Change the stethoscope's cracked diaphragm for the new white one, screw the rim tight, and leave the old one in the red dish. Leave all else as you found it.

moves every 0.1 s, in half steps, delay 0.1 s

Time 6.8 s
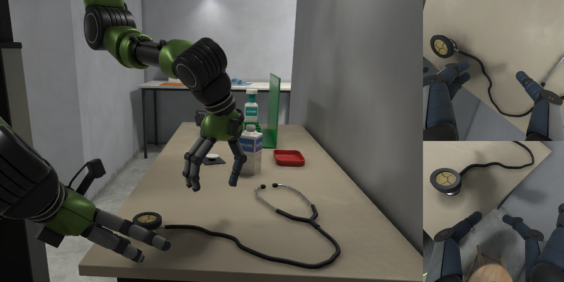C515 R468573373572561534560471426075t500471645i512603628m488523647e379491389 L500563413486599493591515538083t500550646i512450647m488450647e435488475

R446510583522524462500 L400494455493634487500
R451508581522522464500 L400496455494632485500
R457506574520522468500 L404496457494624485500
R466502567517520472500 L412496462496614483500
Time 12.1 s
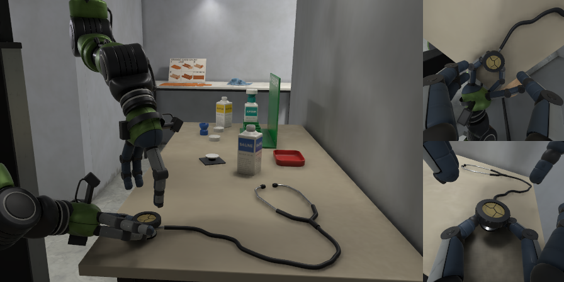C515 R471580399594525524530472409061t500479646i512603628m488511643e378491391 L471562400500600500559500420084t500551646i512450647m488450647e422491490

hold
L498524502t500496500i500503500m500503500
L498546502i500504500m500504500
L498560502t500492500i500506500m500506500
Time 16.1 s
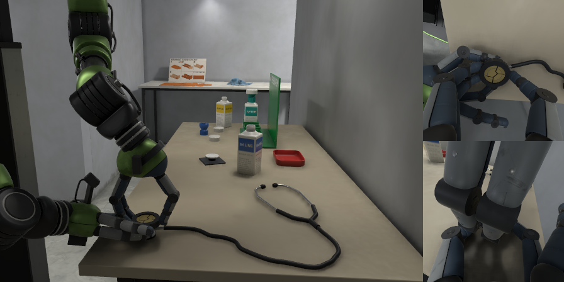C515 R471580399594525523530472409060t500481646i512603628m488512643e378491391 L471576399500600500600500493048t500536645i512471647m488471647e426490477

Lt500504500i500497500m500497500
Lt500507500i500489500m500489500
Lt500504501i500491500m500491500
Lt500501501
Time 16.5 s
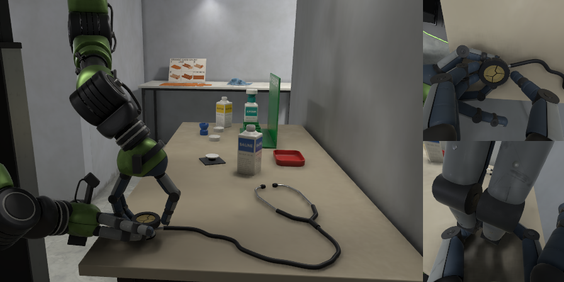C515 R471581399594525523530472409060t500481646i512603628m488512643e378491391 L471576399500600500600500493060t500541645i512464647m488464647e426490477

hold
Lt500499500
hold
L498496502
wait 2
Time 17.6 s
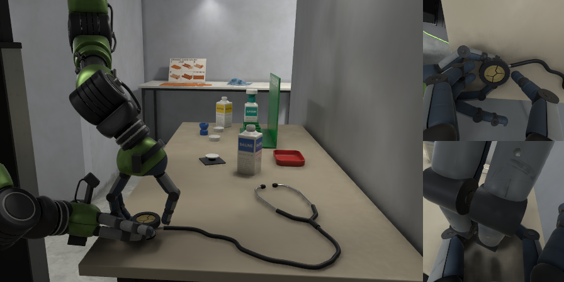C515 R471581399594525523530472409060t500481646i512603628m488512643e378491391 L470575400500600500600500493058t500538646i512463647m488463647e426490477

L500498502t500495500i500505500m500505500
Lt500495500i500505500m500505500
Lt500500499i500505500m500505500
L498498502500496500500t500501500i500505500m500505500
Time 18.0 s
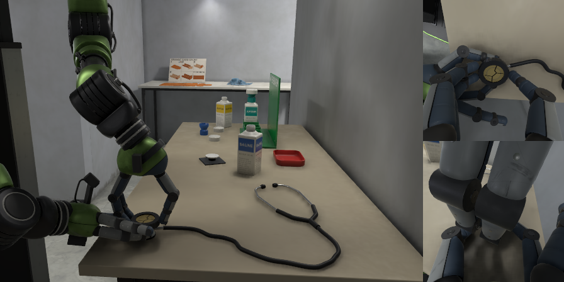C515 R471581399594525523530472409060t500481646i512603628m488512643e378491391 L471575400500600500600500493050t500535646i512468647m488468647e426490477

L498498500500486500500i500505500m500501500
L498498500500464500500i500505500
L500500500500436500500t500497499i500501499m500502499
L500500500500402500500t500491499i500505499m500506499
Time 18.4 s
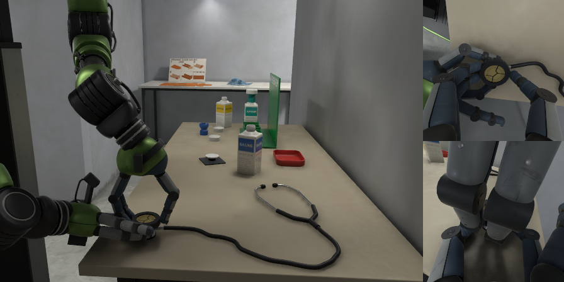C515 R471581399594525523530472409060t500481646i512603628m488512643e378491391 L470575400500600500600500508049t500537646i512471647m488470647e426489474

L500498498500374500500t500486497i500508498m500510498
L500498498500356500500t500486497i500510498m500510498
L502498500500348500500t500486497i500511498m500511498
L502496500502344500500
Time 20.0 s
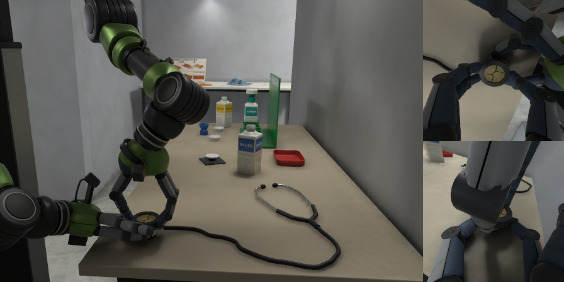C515 R471581399594525524530472409060t500481646i512603628m488512643e378491391 L471575399500600501401500483046t500534645i512472646m488471647e441484465

L498498504498342500500
L496498504498342500500
L496498504498344500500
L496498504496350498500
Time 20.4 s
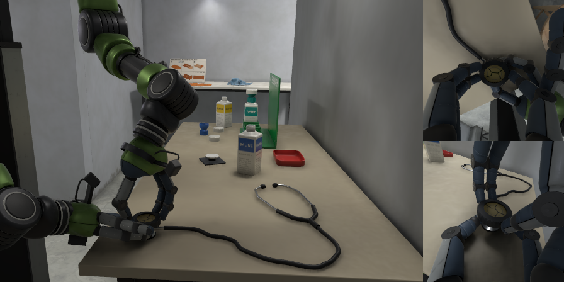C515 R471581399594525524530472409060t500481646i512603628m488512643e378491391 L471575400499600502447501415046t500534645i512472646m488471647e432489478

L496498502496358498500
L500498500496372496500
L502498498496388496500i500511498
R498498500498502500500 L500500498496418496500
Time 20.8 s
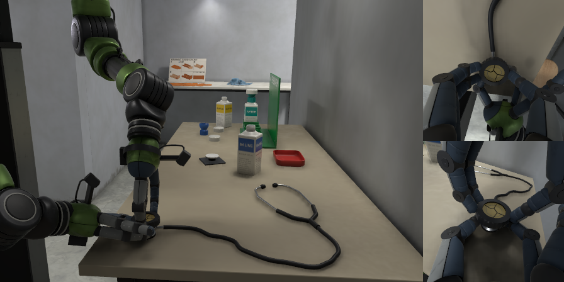C515 R471581399594525524531472409060t500481646i512603628m488512643e379491391 L471575400498600501515501401045t500534645i512471647m488471647e425491486

L500500498496450496500
hold
hold
hold
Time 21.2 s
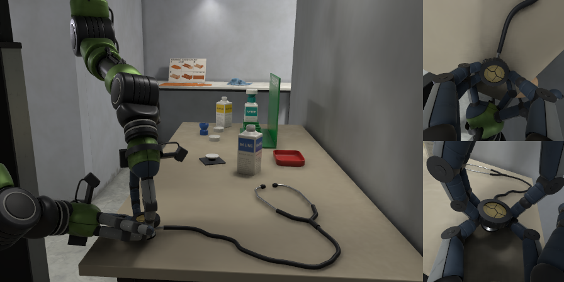C515 R471581399594525523530471409060t500481646i512603628m488512643e378491391 L471575400500600500536500407046t500534645i512472647m488471647e424491487

hold
Lt500487498i500510498
Lt500494499i500505499m500505499
L500496502t500501500i500499500m500500501
Lt500502500i500498500m500498500
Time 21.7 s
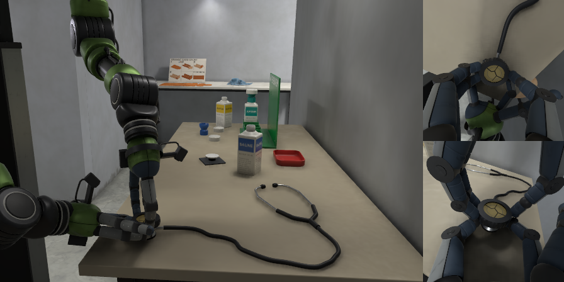C515 R471581399594525523530471409060t500481646i512603628m488512643e378491391 L471575400500600500536500407047t500535645i512471647m488471647e424491487

Lt500503500i500497500m500497500
Lt500504500i500497500m500497500
Lt500507500i500490500m500490500
L498500502t500504500i500491500
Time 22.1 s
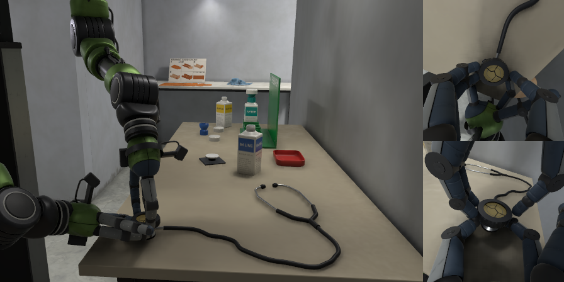C515 R471581399594525523530471409060t500481646i512603628m488512643e378491391 L471575400500600500536500407056t500539645i512466647m488466647e423491487

Lm500494499
hold
Li500499500
L498498502
L498496502500502500500
L498494500500510500500
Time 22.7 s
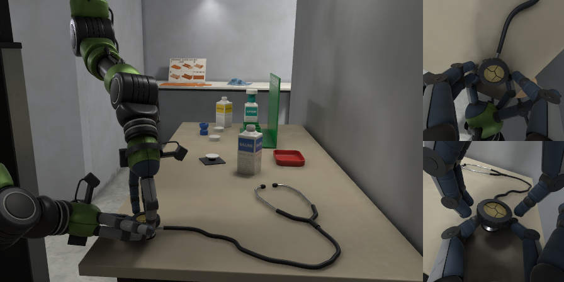C515 R471581399594525523530471409060t500481646i512603628m488512643e378491391 L471575400500600500536500407064t500542645i512460647m488460646e423491487

L500490500500520500500
L500488502500538500500
L500486502500562500500
L500486502500590500500
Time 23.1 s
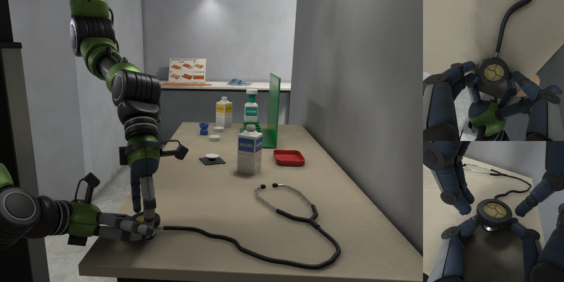C515 R471581399594525523530471409060t500481646i512603628m488512643e378491391 L471574400500600500524500403065t500542645i512460647m488460646e424491487

L502488500500614500500
L502490498498632500500
L502494496498648502500
L502496496498656502500
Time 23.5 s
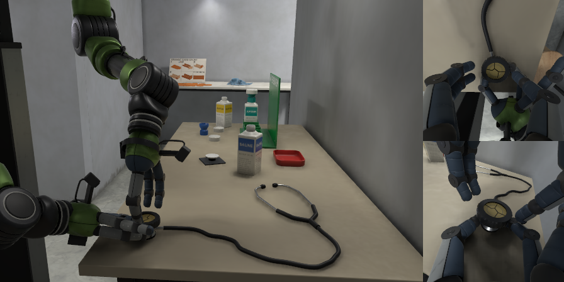C515 R471581399594525523530471409060t500481646i512603628m488512643e378491391 L471572400500600501466501406065t500542645i512460647m488460646e429490481

L500496496498662502500
L498496496498664502500
L498496498500666502500
L498496498502666502500
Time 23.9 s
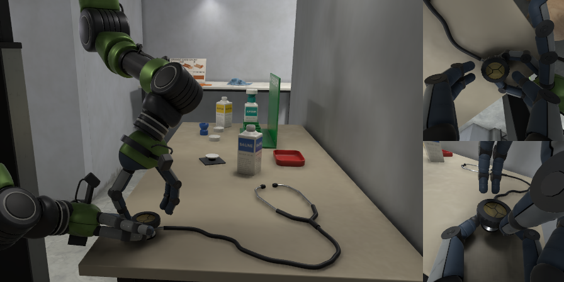C515 R471581399594525523530471409060t500481646i512603628m488512643e378491391 L472572400501600499406501465065t500542645i512460647m488460646e439486468

L496496500502666502500
L496496500502664500500
L496498502502664500500
L494498501502664500500
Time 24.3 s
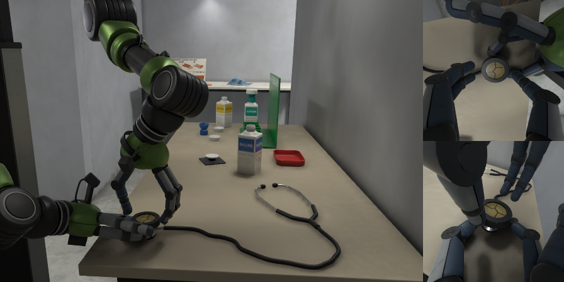C515 R471581399594525523530471409060t500481646i512603628m488512643e378491391 L472572399501600499414501551065t500542645i512460647m488460646e443480456

L494498501504664500500
L494496501504664500500
L496496502502664498500
L496498504502666498500
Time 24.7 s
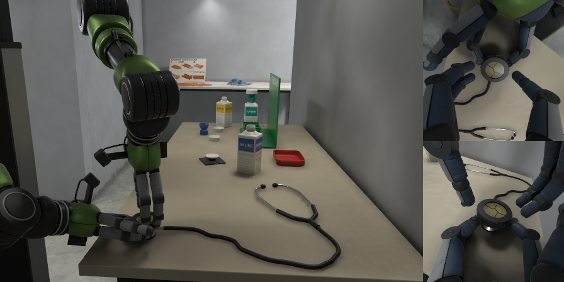C515 R471581399594525523530471409060t500481646i512603628m488512643e378491391 L471572399500600499485501599065t500542645i512460647m488460646e439480453

L495498506502666498500
L495498506502666498500
L497498506502664498500
L497498506500664498500
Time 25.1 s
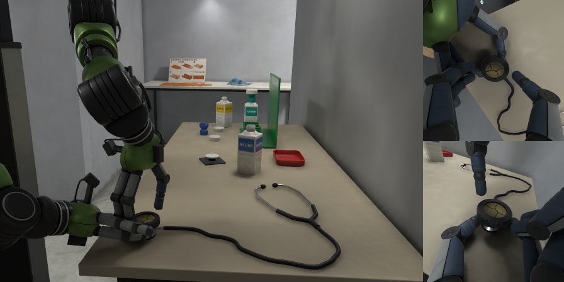C515 R471581399594525523530471409060t500481646i512603628m488512643e378491391 L471572399499600499567501574065t500542645i512460647m488460646e430486464

L499498506500664498500
L499498508498662498500
L501500506498656498500
L499502506498648498500
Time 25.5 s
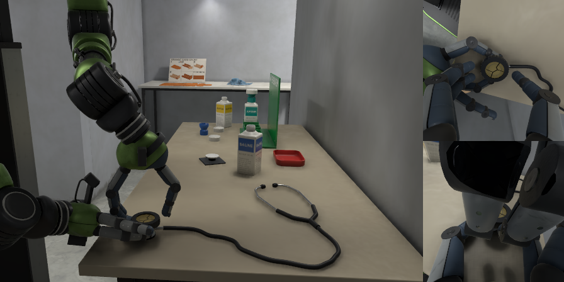C515 R471581399594525523530471409060t500481646i512603628m488512643e378491391 L470572399499600501600501495065t500542645i512460647m488460646e425490479

L500504504496632498500
L502504502496614498500
L504504500496584498500
L504502500496556498500
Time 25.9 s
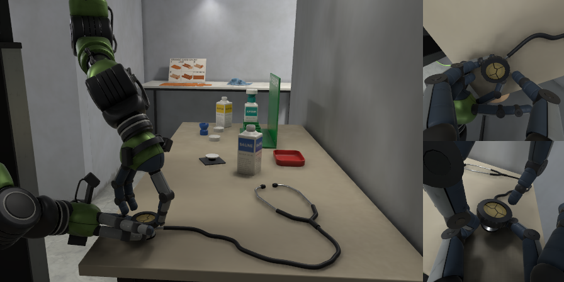C515 R471581399594525523530471409060t500481646i512603628m488512643e378491391 L470573400499600501573501432065t500542645i512460647m488460646e423491486

hold
L500498502498514500500
hold
L498500502
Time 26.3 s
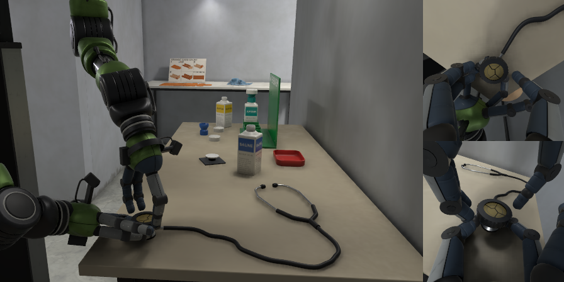C515 R471581399594525523530471409060t500481646i512603628m488512643e378491391 L471573400500600500559500420065t500542645i512460647m488460646e423491487

hold
hold
L498502502t500496500i500504500m500504500
L498504502t500495500i500505500m500505500
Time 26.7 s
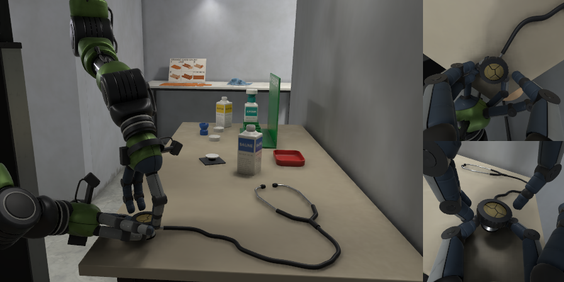C515 R471581399594525523530471409060t500481646i512603628m488512643e378491391 L471573400500600500559500419064t500542645i512460647m488460646e423491487

L500506502t500495500i500505500
L500506500t500495500i500505500m500505500
L500506500t500495500i500505500m500505500
Lt500495500i500505500m500505500
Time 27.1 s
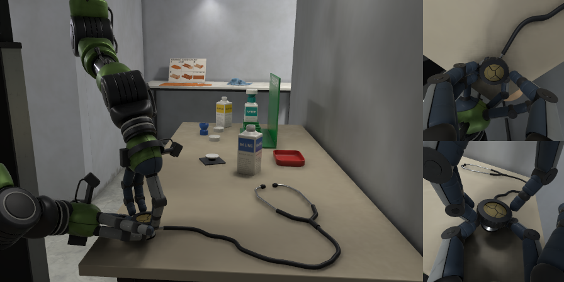C515 R471581399594525523530471409060t500481646i512603628m488512643e378491391 L471574400500600500559500419053t500536645i512466647m488466646e423491487

L498504502500494498500t500501500i500505500m500505500
L498502502500486498500i500505500m500499500
L498502502502464500500t500497500i500502500m500501500
L498500502502438500500t500490498i500504499m500504499
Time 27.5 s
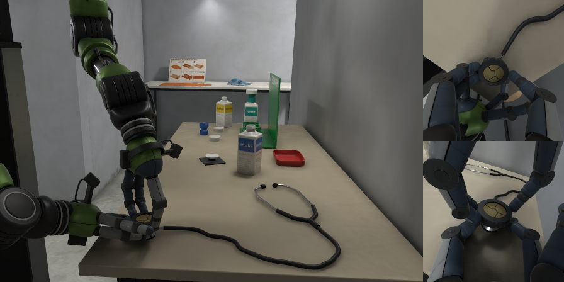C515 R471581399594525523530471409060t500481646i512603628m488512643e378491391 L471575400501600500562500422050t500536645i512470647m488468646e423491487

L498498500500408500500t500485497i500507498m500509498
L498498500500384500500t500485497i500509498m500510498
L498498498500366498500
L500498498500354498500i500509498
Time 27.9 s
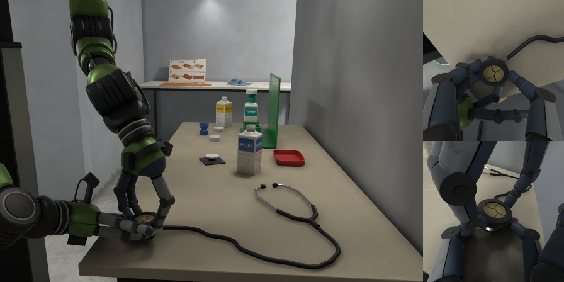C515 R471581399594525524530471409060t500481646i512603628m488512643e378491391 L470575400499600501591501459046t500533645i512470647m488469646e425490481

L500498496500348498500
L500498496500344498500
L500498498502342498500
L500496498502342498500
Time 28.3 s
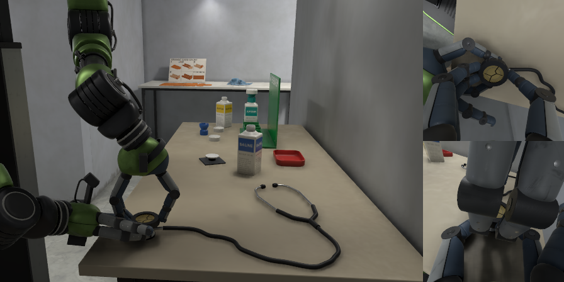C515 R471581399594525523530471409059t500481646i512603628m488512643e378491391 L471575399499600499593501538046t500533645i512470647m488469646e429487467

L500496500502342500500
L502496500502342500500
L502498500502342502500
L502498500502342502500
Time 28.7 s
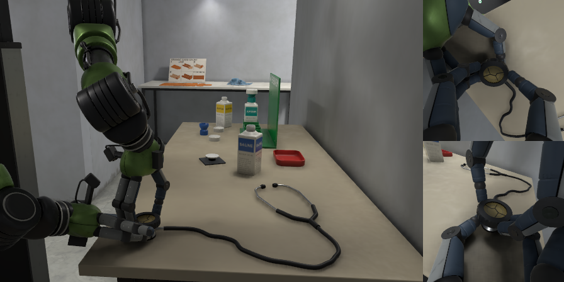C515 R471581399594525524530472409059t500481646i512603628m488513643e379491391 L471575399500600499533501594046t500533645i512470647m488470646e436481454

L502498502502342502500
L502496502502342502500
L502498504500340502500
L502498504500340504500
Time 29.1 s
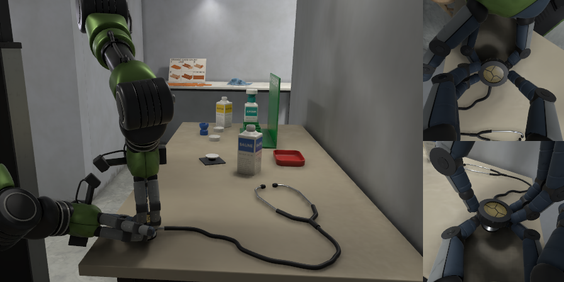C515 R471581399594525524531471409059t500481646i512603628m488513643e379491391 L471575399501600500452501588046t500533645i512471646m488470646e444478451

L499498506500340504500
L500498504498342502500
L500498504498342502500
L500498504498342502500
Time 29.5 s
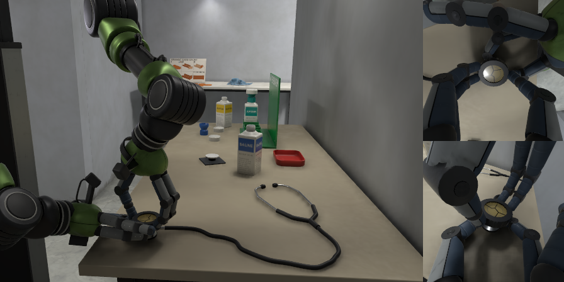C515 R471581399594525523530471409060t500481646i512603628m488513643e379491391 L472575399501600501403501522046t500533645i512470646m488470646e443482461

L498498504498340502500
L497498506496340502500
L497498506496340500500
L495498506496342500500
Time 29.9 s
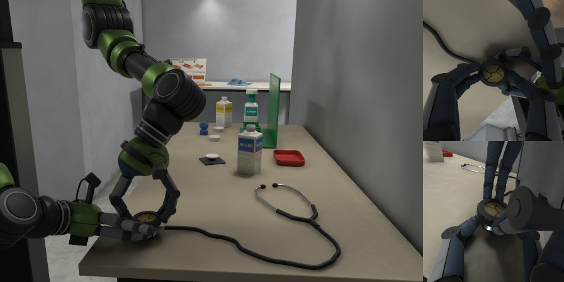C515 R471581399594525524530471409060t500481646i512603628m488512643e378491391 L472575400500600501419501442046t500533645i512470646m488470646e435488474

L496498504496348500500
L496498502496358500500
Rt500500499 L498498502496368498500
Rt500501499 L500498498496384498500
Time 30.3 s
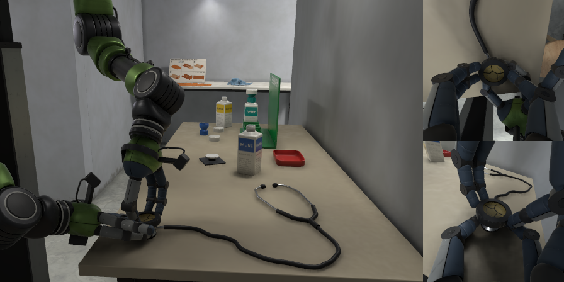C515 R471581400594525524531471409060t500480646i512603628m488512643e379491391 L471575400500600502485502401046t500533645i512470646m488470646e426491484

Rt500503498 L498498498496404498500
Rt500510497 L498498496496438498500
Rt500516495 L498498496496466498500
Rt500521494
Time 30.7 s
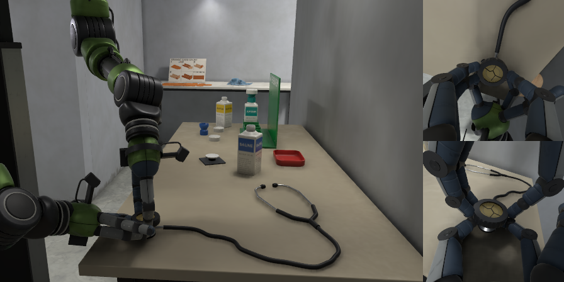C515 R471580399594525524530471409063t500475646i512603628m488507642e379491391 L471575400500600501533501406046t500532645i512469647m488468646e424491487

Lt500489498i500512498m500512498
hold
hold
L500498500500502500500t500492499i500507499m500507499
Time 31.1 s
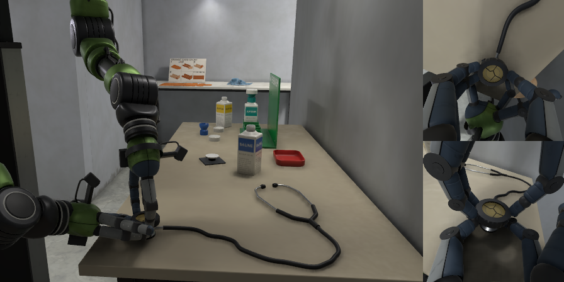C515 R471581399594525523530471409060t500479646i512603628m488511642e378491391 L471575400500600500536500407046t500532645i512470647m488469646e423491487

L500496502500506500500t500498500i500501500m500501500
L500496502500512500500t500501500i500499500m500499500
L500494502500522500500t500502500i500497500m500497500
L500492502500544500500t500503500i500496500m500496500
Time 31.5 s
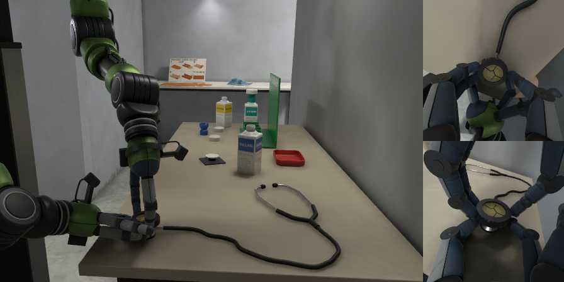C515 R471581399594525523530471409060t500479646i512603628m488510642e378491391 L471574400500600500531500405050t500534645i512468647m488467646e424491487

L500490502500568500500t500505500i500494500m500494500
L500488502500596500500t500506500i500493500m500494500
L500486500498620500500
L500486498498638500500
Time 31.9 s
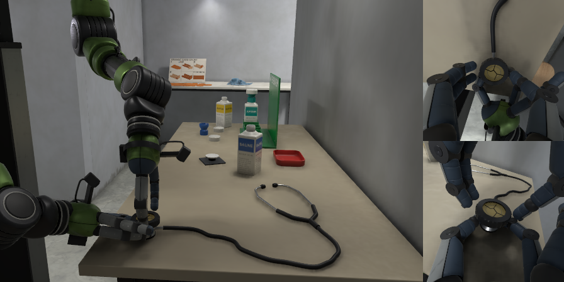C515 R471581399594525523530471409060t500479646i512603628m488511642e378491391 L471573400500600502488502401062t500540645i512461647m488461646e426491485

L500486496496646502500
L500490496498650502500
L500494496498652502500
L500496498500652502500
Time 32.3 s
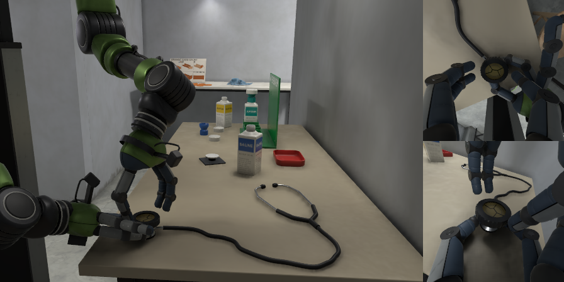C515 R471581399594525523530471409060t500479646i512603628m488510642e378491391 L471572400501600500421501439063t500541645i512460647m488460646e434488475

L500496498500652502500
L498496500502652502500
L498496500502652502500
L496498500502652502500
